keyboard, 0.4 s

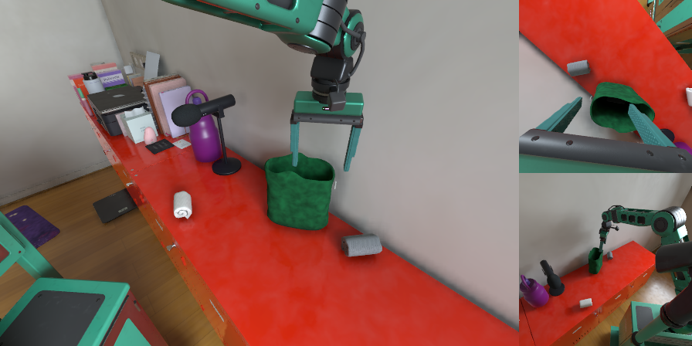R 127 329 487, 1 100 9, -97 -1 25, 110. Camera 1228, -4 59 81, 100 6 0

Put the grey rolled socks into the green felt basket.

> d67 f55 s74 i4 q5 l1
